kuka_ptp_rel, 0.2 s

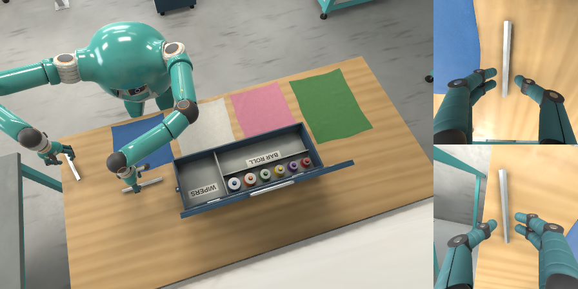R joints 137 94 -99 119 -73 85 113, 446 -298 70, -1 -1 -100, -45 89 0, 30, tips 0 -24 145, 12 23 146, -12 23 146. L joints 129 39 -83 71 -78 91 72, 584 17 69, 1 1 -100, 98 20 1, 30, tips 0 23 145, 12 -23 146, -12 -24 146. Torso joints 341. Base. Camera 928 330 1180, -39 3 -92, 12 99 -2

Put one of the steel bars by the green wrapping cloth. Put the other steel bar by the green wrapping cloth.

R: PTP_REL {A1 -2.76, A2 -0.28, A3 -0.81, A4 0.96, A5 -2.27, A6 -3.03, A7 0.53}
R: GRIP(26.8)
R: SET_thumb({thumb_x 0.0, thumb_y 0.4, thumb_z 0.6})
R: SET_index({index_x 0.0, index_y 0.6, index_z 1.0})
R: SET_middle({middle_x 0.0, middle_y 0.6, middle_z 1.0})
L: PTP_REL {A1 -2.06, A2 0.12, A3 -0.71, A4 1.25, A5 -1.35, A6 -2.10, A7 0.48}
L: GRIP(25.8)
L: SET_thumb({thumb_x 0.0, thumb_y 0.3, thumb_z 0.9})
L: SET_index({index_x 0.0, index_y -0.6, index_z 1.0})
L: SET_middle({middle_x 0.0, middle_y 0.2, middle_z 0.2})
